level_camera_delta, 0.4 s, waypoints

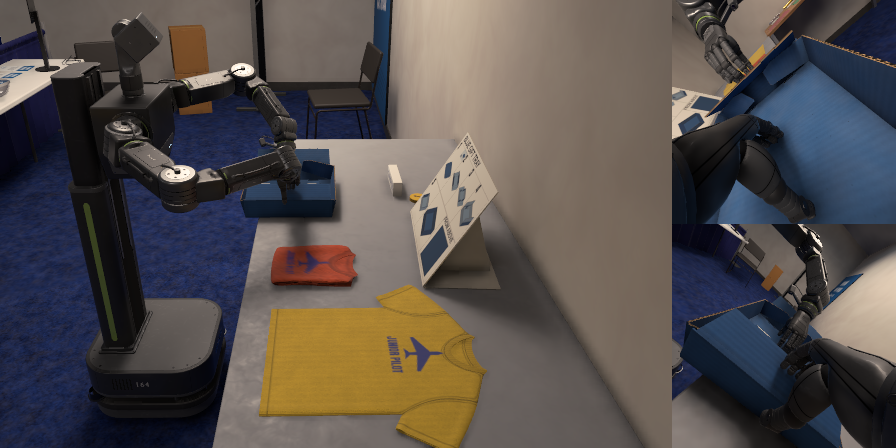R -148 726 1587, -1 98 20, -3 -20 98, 56, tips 13 5 104, 18 74 105, 3 74 105, -11 74 102, -23 76 91. L -164 796 1798, 1 100 -2, -20 2 98, 81, tips 13 9 102, 18 -89 104, 3 -90 105, -10 -90 102, -23 -88 86. Base. Camera 808, 0 46 89, 100 -1 0

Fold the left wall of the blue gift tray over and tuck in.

R501503502500500500501t500500500i499500500m500500500r500500500l500500500 L500512501503500502490t500498500i500500500m499506502r500501500l500500500 B500500500
